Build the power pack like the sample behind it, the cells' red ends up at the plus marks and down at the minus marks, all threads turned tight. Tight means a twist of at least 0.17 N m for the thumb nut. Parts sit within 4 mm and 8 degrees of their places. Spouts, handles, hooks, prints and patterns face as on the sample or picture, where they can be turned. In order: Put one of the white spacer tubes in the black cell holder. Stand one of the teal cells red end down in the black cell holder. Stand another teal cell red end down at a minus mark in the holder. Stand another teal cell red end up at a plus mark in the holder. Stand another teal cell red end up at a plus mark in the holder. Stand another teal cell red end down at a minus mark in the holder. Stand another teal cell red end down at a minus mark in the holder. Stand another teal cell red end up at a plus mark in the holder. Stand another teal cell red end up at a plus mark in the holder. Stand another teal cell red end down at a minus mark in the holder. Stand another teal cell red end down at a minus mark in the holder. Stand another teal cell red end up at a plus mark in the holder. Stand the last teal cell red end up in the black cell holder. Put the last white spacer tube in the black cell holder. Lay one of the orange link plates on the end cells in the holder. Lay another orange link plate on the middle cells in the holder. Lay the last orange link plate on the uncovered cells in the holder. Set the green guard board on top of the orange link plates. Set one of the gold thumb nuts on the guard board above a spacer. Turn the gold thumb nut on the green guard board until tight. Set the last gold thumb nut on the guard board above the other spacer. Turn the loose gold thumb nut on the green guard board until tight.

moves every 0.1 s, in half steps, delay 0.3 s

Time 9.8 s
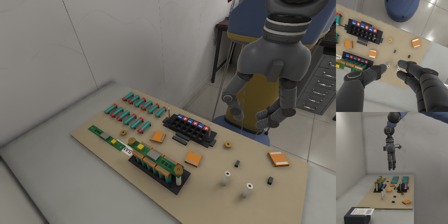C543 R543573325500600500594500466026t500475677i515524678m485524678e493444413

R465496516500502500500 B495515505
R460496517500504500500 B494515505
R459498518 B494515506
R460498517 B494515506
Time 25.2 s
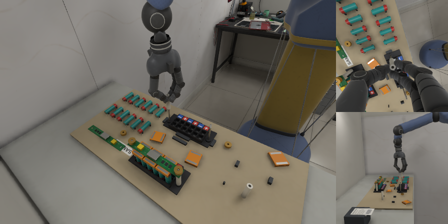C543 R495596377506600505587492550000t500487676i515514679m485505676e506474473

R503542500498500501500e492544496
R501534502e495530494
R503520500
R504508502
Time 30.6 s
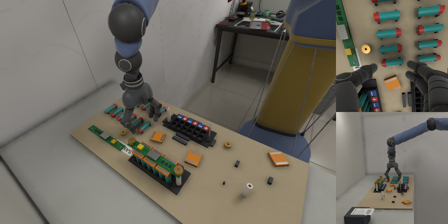C543 R469621370501600502573498569074t500451676i515548678m485548678e504493463

R504514505
R502514503
R504510502
hold
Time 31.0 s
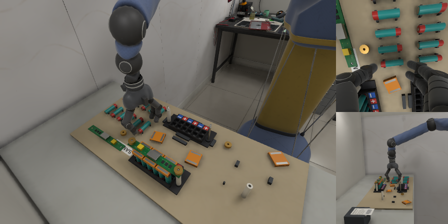C543 R470623371502600501573498569074t500451676i515548678m485548678e504494463

hold
hold
hold
R503498500
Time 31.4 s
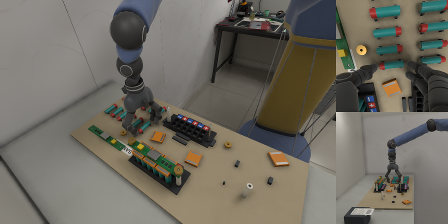C543 R470625371502600501573498569074t500451676i515548678m485548678e504495463

R503500500
R503502500
R503502500
R503502500498498501500
R503496500500500500500
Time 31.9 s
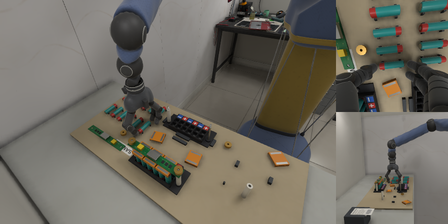C543 R470626371502600501573498569074t500451676i515548678m485548678e504495463

R504496502500500500500
R503496500
hold
hold
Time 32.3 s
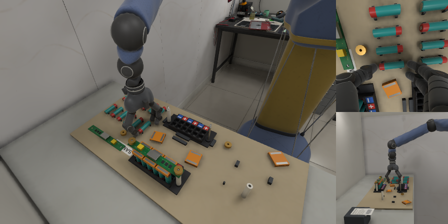C543 R470626371502600501572498569074t500451676i515548678m485548678e503496463

hold
Rt500501500i500499500m500499500
Rt500509500i500491500m500491500
Rt500512500i500488500m500488500
Rt500501500i500499500m500499500
Rt500504500i500498500m500498500
Rt500507499i500495499m500496499
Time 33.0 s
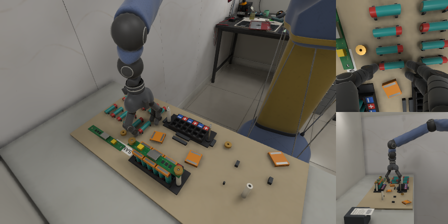C543 R470626371502600501572498569066t500455676i515544678m485543678e503496464

Rt500511498i500491499m500492499
R503492500
R503486500t500509498i500489498m500495499
R506476505t500509499i500488499m500496500
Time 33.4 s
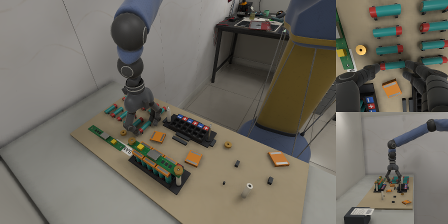C543 R470626371502600501572498569058t500459676i515542678m485538678e503496464

R514468512i500487498m500497500
R529468526501498502500
R547476545501496502500
R562484561502494499500
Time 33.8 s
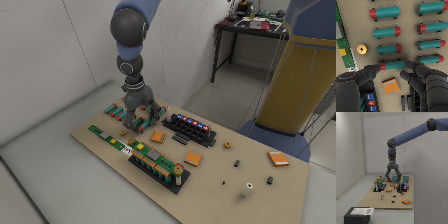C543 R470623371502600501572498569053t500461676i515542678m485532677e503495465

R575492572502494499500e497502577
R579496574502494499500e499504573
R580496576502494499500e500508579
R572502569500494497500e502512568
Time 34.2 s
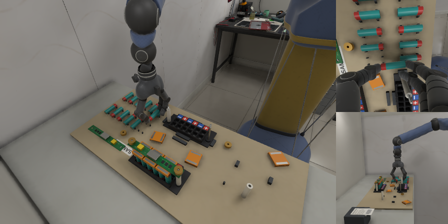C543 R481619382501600501570499572053t500461676i515542678m485531677e502493477

R562514558500496497500
R544522540502498499500
R524528522502498499500
R511522509
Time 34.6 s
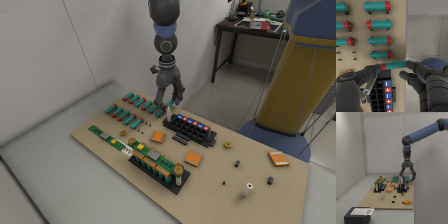C543 R497620397501600501567499575053t500461676i515542678m485531677e503494494

R505512504
hold
R503498500
hold
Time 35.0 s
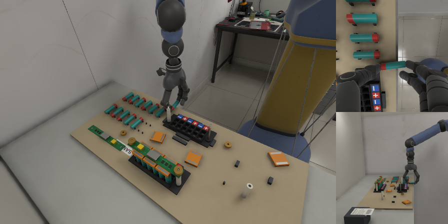C543 R502626401501600502566498575053t500461676i515542678m485531677e503497498

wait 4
Rt500506499i500491499
Rt500502500i500497500
Rt500499500i500501500m500501500
Rt500498500i500502500m500503500
Rt500497500i500503500m500504500
Rt500496500i500504500m500506500
Rt500495500i500505500m500511501
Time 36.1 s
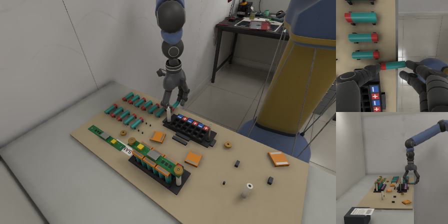C543 R502626401501600502566498575055t500460677i515544679m485531677e503497498

Rt500496500i500501500m500510501
Ri500497500
hold
hold
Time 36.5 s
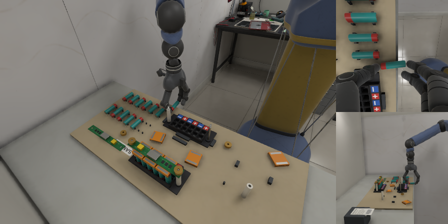C543 R502626401501600502566498575064t500456677i515548679m485537677e503497498

R503490500m500501500
R503484500
R503478500
R504476502
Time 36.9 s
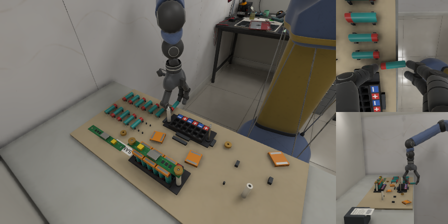C543 R502626401501600502566498575068t500454677i515545679m485544678e503497498

R504480502
R503484500
hold
hold
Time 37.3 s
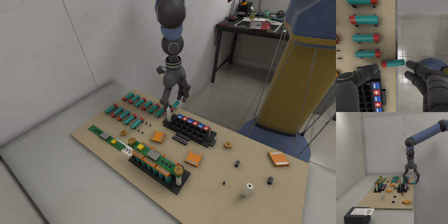C543 R502622401501600502566498575068t500454677i515545679m485544678e503497500

hold
hold
hold
hold
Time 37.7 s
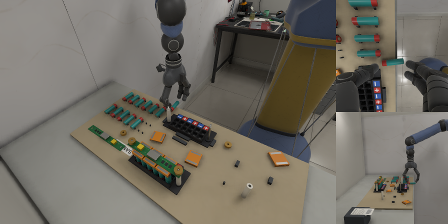C543 R502621401501600502566498575068t500454677i515545679m485544678e503496500

hold
R502496503498504501500t500505500i500495499m500495500
R504496505494508502500t500512500i500488499m500488500
R506494508486514505500t500512500i500488500m500488500
R507494512480520507500t500512500i500488500m500488500
R506492515478522506500t500511500i500488500m500489500
R506494515475524506500t500503499i500498499m500498499
R508494514475528506500t500503500i500498500m500498500
